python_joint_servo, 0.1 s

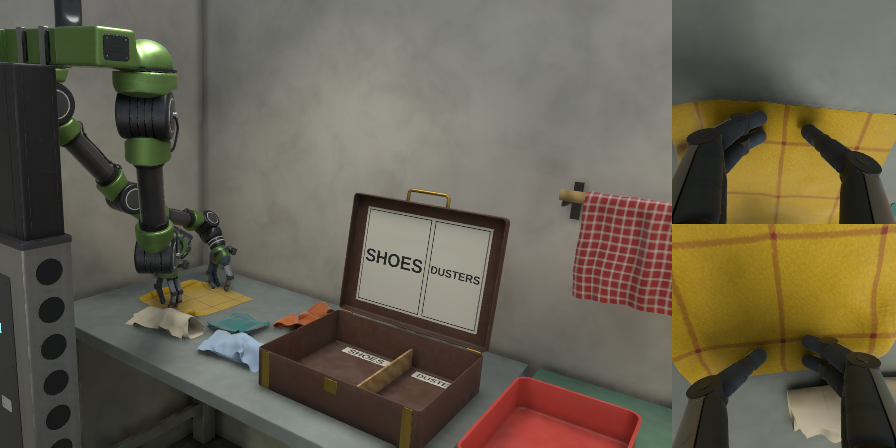R joints -41 8 80 29 -62 125, 412 125 801, 2 -3 -100, -5 -100 3, 38, tips 0 -28 146, 12 27 147, -12 27 147. L joints -3 34 40 43 -76 78, 643 117 801, 2 -3 -100, -4 -100 2, 38, tips 0 28 146, 12 -27 146, -12 -27 146. Torso joints 704. Base. Camera -783 -1378 1532, 80 56 -23, 58 -81 5
right.servo_j([-0.721, 0.135, 1.395, 0.514, -1.080, 2.187])
right.gripper.move(0.038)
right.move_thumb(0.000, -0.028, 0.146)
right.move_index(0.012, 0.027, 0.147)
right.move_middle(-0.012, 0.027, 0.147)
left.servo_j([-0.051, 0.594, 0.691, 0.748, -1.331, 1.368])
left.gripper.move(0.038)
left.move_thumb(0.000, 0.028, 0.146)
left.move_index(0.012, -0.027, 0.146)
left.move_middle(-0.012, -0.027, 0.146)
torso.move(0.704)
base.move(0.000, 0.000, 0.000)

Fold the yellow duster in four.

right.servo_j([-0.721, 0.136, 1.383, 0.516, -1.071, 2.182])
left.servo_j([-0.051, 0.602, 0.667, 0.751, -1.319, 1.356])
left.gripper.move(0.037)
